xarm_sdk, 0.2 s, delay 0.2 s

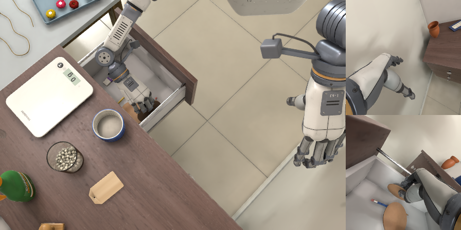R 244 -350 93, 26 22 -94, 70 63 34, 0, tips 16 39 123, 21 54 126, 4 53 124, -12 49 121, -28 50 109. L 473 -44 562, 0 0 -100, -100 0 0, 96, tips 15 12 123, 21 -106 124, 4 -106 125, -13 -107 122, -28 -104 102. Camera 610 -287 1155, -29 2 -96, 5 100 0
right.set_servo_cartesian([243.8, -349.8, 92.8, 159.9, 0.6, 131.9])
right.set_gripper_position(0)
right.move_thumb(16.0, 38.8, 123.1)
right.move_index(21.1, 53.8, 125.7)
right.move_middle(4.1, 52.8, 124.3)
right.move_ring(-11.9, 49.0, 120.9)
right.move_little(-28.1, 50.5, 109.5)
left.set_servo_cartesian([472.7, -44.3, 561.8, -180.0, 0.0, -90.0])
left.set_gripper_position(850)
left.move_thumb(15.0, 12.0, 123.1)
left.move_index(21.1, -105.7, 124.2)
left.move_middle(4.0, -106.2, 125.3)
left.move_ring(-12.6, -106.9, 121.5)
left.move_little(-28.2, -104.4, 102.2)

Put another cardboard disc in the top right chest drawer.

right.set_servo_cartesian([245.0, -349.7, 76.2, 158.4, 0.9, 132.3])
right.move_thumb(16.1, 48.6, 119.9)
right.move_index(20.3, 42.1, 120.7)
right.move_middle(4.2, 51.8, 123.8)
right.move_ring(-11.5, 46.8, 119.8)
right.move_little(-28.0, 50.4, 109.5)
